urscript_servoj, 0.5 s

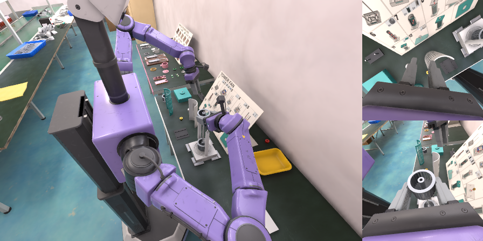R joints 80 61 97 128 115 50 -64, 369 -8 275, -13 87 -47, 99 14 0, 56. L joints 165 52 10 125 105 57 -24, 444 268 222, 18 -18 -97, -70 -71 0, 28. Torso joints 727. Base. Camera 113 -530 812, 19 70 -69, 94 -33 -7
servoj([1.3973, 1.0617, 1.6966, 2.2332, 2.0065, 0.8659, -1.1093]) # right
rq_move(104) # right
servoj([2.8726, 0.9082, 0.1818, 2.1865, 1.8294, 0.9964, -0.4134]) # left
rq_move(178) # left
set_torso([0.727])
set_base([0.000, 0.000, 0.0000])

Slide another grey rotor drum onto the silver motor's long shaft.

servoj([1.3350, 1.0555, 1.6630, 2.2105, 2.0031, 0.8299, -1.1732]) # right
rq_move(131) # right
servoj([2.8758, 0.9090, 0.1801, 2.1886, 1.8287, 0.9966, -0.4127]) # left
set_base([0.000, 0.000, -0.0002])
